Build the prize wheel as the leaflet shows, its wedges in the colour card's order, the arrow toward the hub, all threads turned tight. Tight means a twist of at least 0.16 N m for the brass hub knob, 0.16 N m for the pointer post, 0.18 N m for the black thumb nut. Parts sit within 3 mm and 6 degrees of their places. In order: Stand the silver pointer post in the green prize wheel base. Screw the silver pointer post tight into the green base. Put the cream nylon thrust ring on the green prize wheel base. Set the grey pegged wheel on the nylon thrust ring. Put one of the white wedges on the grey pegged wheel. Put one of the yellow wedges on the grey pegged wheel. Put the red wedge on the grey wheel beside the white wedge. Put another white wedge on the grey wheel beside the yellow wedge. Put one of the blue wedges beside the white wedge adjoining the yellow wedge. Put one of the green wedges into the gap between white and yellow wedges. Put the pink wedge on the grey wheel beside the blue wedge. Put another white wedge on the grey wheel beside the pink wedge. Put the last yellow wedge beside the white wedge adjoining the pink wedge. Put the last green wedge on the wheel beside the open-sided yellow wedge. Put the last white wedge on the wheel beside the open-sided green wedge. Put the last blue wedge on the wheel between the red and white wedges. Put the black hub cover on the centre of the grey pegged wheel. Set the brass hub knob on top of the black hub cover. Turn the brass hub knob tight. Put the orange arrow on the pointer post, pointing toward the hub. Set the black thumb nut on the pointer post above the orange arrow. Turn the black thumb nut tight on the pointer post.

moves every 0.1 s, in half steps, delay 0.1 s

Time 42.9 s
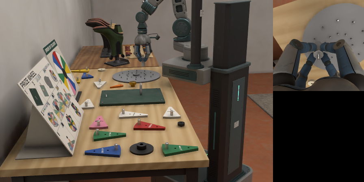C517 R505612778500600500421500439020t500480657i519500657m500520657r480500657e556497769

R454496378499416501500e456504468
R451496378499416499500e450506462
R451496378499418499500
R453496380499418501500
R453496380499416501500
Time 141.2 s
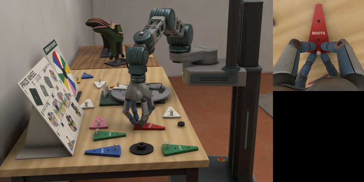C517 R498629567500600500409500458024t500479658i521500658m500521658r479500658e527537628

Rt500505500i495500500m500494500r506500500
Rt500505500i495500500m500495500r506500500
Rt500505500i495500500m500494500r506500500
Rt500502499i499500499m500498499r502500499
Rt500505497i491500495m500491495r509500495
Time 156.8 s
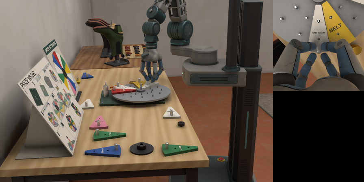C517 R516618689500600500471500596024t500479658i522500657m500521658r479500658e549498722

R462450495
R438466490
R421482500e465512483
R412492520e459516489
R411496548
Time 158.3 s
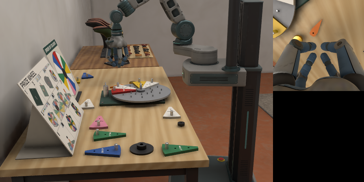C517 R470605719500600500471500596024t500479658i522500657m500521658r479500658e531504730

hold
hold
B495500500
R500500500 B484500500
B474500500
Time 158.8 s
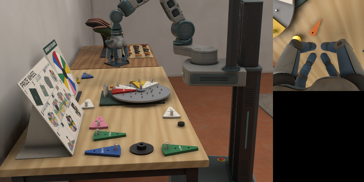C517 R470605719500600500471500596024t500479658i522500657m500521658r479500658e532504730

R503496500500500500500 B474500500
R500500500 B485500500
hold
hold
hold
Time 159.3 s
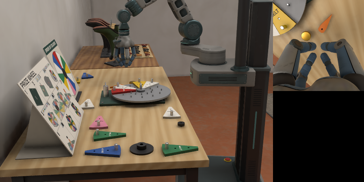C517 R480605718500600500471500596024t500479658i522500657m500521658r479500658e542504729

hold
hold
R486500511501512501500t500499500m500501500r499500500
R468500525501526504500
R448500538500542506500
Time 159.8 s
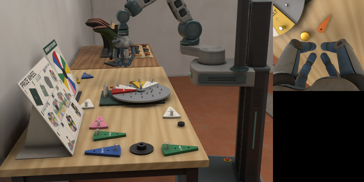C517 R479605718500600500474500596024t500479658i522500657m500521658r479500658e541504729

R432500547501554507500
R418500558501566510500
R407500565500574511500
R402500571498578513500
R400502572497580514500
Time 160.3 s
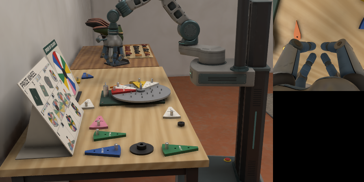C517 R460605732494600502526499597025t500478658i522500657m500522658r478500658e530510731

R400502572495580515500
R400506572495580515500
R400512569492578515500
R403522566492576515500
R419534560492570515500
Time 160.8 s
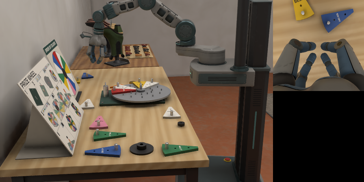C517 R433606751485599505583510555025t500478658i522500657m500522658r478500658e512524736

R436544546492560515500
R458546528494546514500
R477540513495532510500e488536508
R491524503498518504500
R497508500500506503500
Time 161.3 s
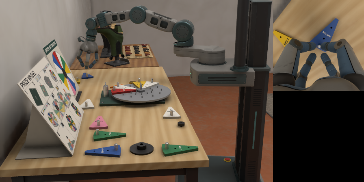C517 R419617762478597508597521507025t500478658i522500657m500522658r478500658e502541739

hold
hold
R500518500
R500534500
R500542500
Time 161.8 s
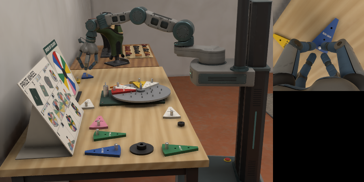C517 R419619762477597508597523505025t500478658i522500657m500522658r478500658e502542739

R500540500
R500532500
R500520500
R500510500
hold
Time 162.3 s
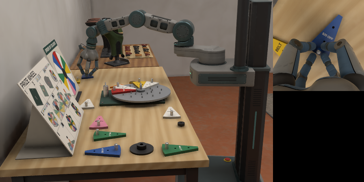C517 R419628762477597508597522505025t500478658i522500657m500522658r478500658e501546739

hold
Rt500505500i495500500m500495500r506500500
hold
Rt500506500m500495500r506500500
Rt500506500i495500500m500495500r506500500
Rt500506500i495500500m500495500r506500500
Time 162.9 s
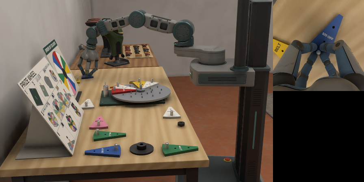C517 R419629762477597508597523505016t500483658i517500657m500518658r483500658e501546739

Rt500506500i495500500m500495500r506500500
Rt500502499i499500499m500498499r503500499
Rt500506496i491500495m500490494r510500494
Rt500511493i483500490m500482489r518500489
Rt500514491i479500487m500478487r522500486
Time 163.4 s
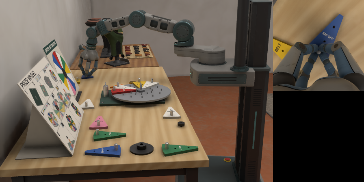C517 R419629762477597508597523505009t500487658i515500658m500515658r487500658e501546739

R500496500i480500488
R500480500500498500500t500513493
R503458497500494500500
R514436492500484500500
R527424482500472500500
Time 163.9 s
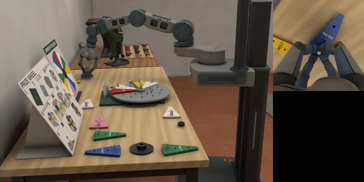C517 R419624762477597508597522507007t500488657i513500657m500514657r488500657e501543739

R549426465500464500500
R569440448500460500500e569410503
R590458435499458499500
R601474429499456499500
R606486423500454497500
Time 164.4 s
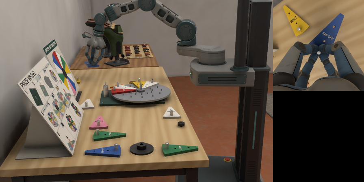C517 R433608751475597501590523537007t500488657i513500657m500514657r488500657e517521740

R606494420500454497500
R606498423499454499500
R606500423499454499500
R606502423500454497500
R604502421500454497500e567474492
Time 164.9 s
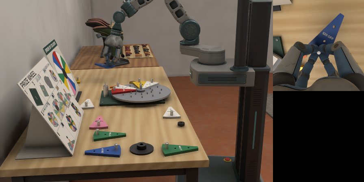C517 R461606730476597491567523570007t500488657i513500657m500514657r488500657e538506736

R604500421497454497500e565478496
R606500423497454497500e561480495
R604502421500452497500
R604502421500452497500
R604500421499454499500
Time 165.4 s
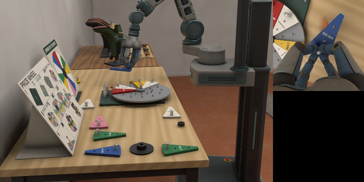C517 R488606709483597483532522592007t500488657i513500657m500514657r488500657e556499734

R604500421499454499500
R603504422500454497500
R600510425500456497500
R590516432499460499500e516502496
R574520441499464499500e507508490
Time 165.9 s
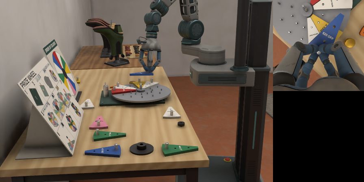C517 R516607689492597478492522597007t500488657i513500657m500514657r488500657e567496732

R555524459499472499500e499508484
R535526473500482500500e493506481
R516522485500490500500
R506516495499494499500
R503508500499496499500
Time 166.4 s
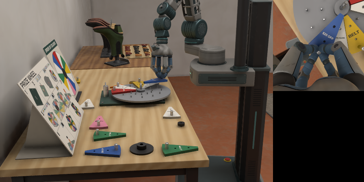C517 R529613678497597477471522593007t500488657i513500657m500514657r488500657e567498728

R499502501t500512494i480501488r521501487
hold
hold
R499504499501500499500
R499506496504498499500
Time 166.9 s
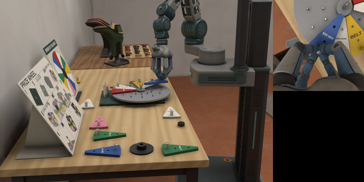C517 R529614678498597476469522593007t500488657i513500657m500514657r488500657e566498728

R499508496506498497500
R500508497506498497500
hold
hold
hold
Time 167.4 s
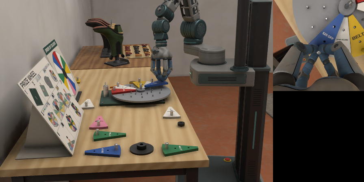C517 R529616678501598480468519593007t500488657i513500657m500514657r488500657e563499725

hold
R499502499
R499504499
R499506501t500511494i480501488m501479487r521501487
R499506501i480501488m501479487r521501487
R500508500i480501488m501479487r521501487
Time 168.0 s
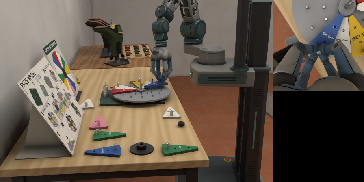C517 R529617678500598480468519593007t500488657i513500657m500514657r488500657e563499725

R500508500i480501488m501479487r521501487
R500510500i480501488m501479487r521501487
R501508501i480501488m501479487r521501487
R500508500i481501489r521501487
R499510499i481501488m501479487r521501486
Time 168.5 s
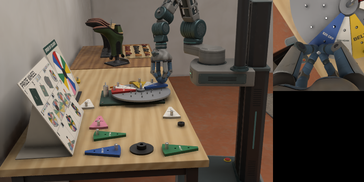C517 R529619678500598480468519593007t500488657i513500657m500514657r488500657e561500724

Ri480501489r521501487
Ri480501489r521501487
Ri481501489r521501487
R500500500i481501488m501479487r521501487
Rt500509496i485501492m501484491r516501491
Rt500503498i495500497m500494497r506500497
Rt500499500i501500500m500501500r499500500
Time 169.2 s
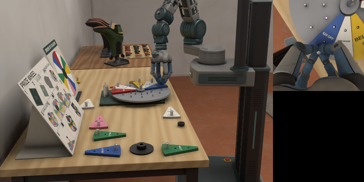C517 R529620678500598480468519593007t500488657i513500657m500514657r488500657e560500723

Rt500497500i503500500m500503500r497500500
Rt500495500i505500500m500505500r495500500
Rt500493500i507500500m500507500r492500499
Ri505500500m500505500r494500500
Rm500502500
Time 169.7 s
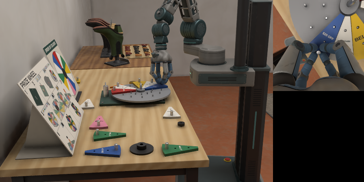C517 R529620678500598480468519593018t500482657i518500657m500519657r482500658e560500723

R500498500r499500500
R500482500
R500462500
R493440498503500500500
R480432494507500499500
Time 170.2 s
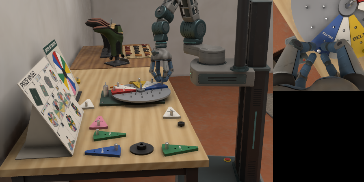C517 R529616678500598480468519593023t500479657i521500657m500521657r479500657e563499725

R455442485508500500500
R431462477508500500500
R412482462510500499500
R401496445513500499500
R403500426514500500500
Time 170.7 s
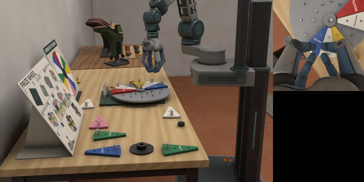C517 R515604673501599487468513594023t500479657i521500657m500521657r479500657e558499723

R412500415513500502500
R426502419511500503500
R438504429508500503500
R454506445507500502500
R469506461504500502500
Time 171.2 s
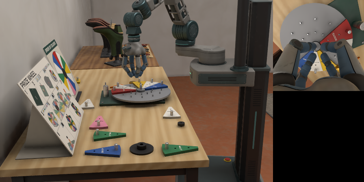C517 R493604654501600498468503595023t500479657i521500657m500521657r479500657e539507701

R484504480
hold
hold
hold
hold
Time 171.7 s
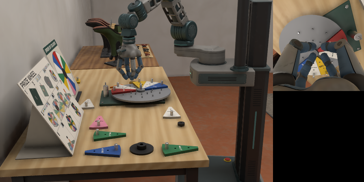C517 R489605648500600500468501595023t500479657i521500657m500521657r479500657e535509695

B501500506
B501500516
B502500529
R503500497 B503500540
B505500550
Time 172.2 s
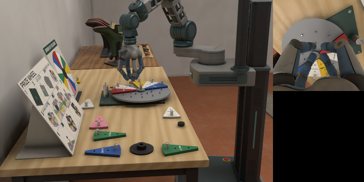C517 R491605643500600499464501593023t500479657i521500657m500521657r479500657e535509692

R500500497 B505500558
B506500564
R501500499 B506500570
B507500574
B507501577
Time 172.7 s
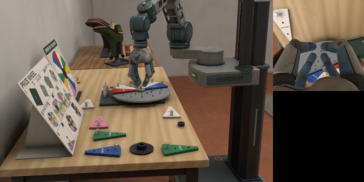C517 R504605616500600499444501583023t500479657i521500657m500521657r479500657e536509674

B507501577
B506501576
B506501573
B506501568
B506500561
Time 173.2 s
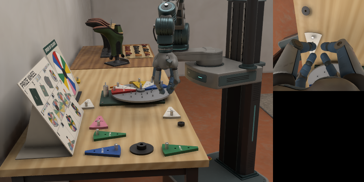C517 R530605588501600500422501563023t500479657i521500657m500521657r479500657e543509653

B505500553
B504500545
B503500535
R499500501 B502500524
B501500512
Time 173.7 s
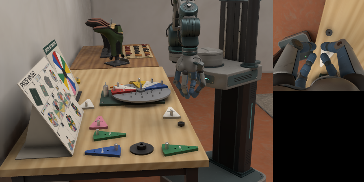C517 R551605574500600500412500547023t500479657i521500657m500521657r479500657e551509640

R496500501
hold
hold
hold
hold
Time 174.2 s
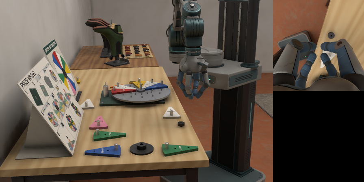C517 R552605573501600500411501545023t500479657i521500657m500521657r479500657e552509639

R492500483499490501500t500499500i501500500m500501500r499500500
R480500461496478501500
R468500440494464503500
R459500421491454505500
R452500402490444507500
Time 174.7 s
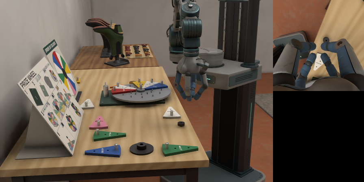C517 R548605566500600498405501531025t500478657i522500657m500522657r478500657e551512634

R445500389490438510500
R441502385488434511500
R441504385490434512500
R443510387490434515500
R445520389490436515500
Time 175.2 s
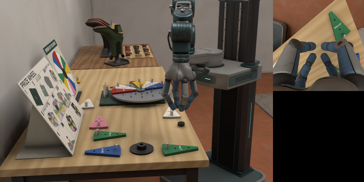C517 R534605537496599488403493476025t500478657i522500657m500522657r478500657e548525614

R451534404490440515500
R459544421491448514500
R473546448493460513500
R488542473495472510500
R496526490497486506500
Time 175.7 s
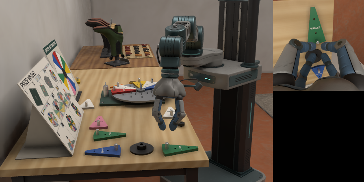C517 R522614515493598479428480433025t500478657i522500657m500522657r478500657e547544598

hold
R500500500499500501500
hold
hold
R500518500
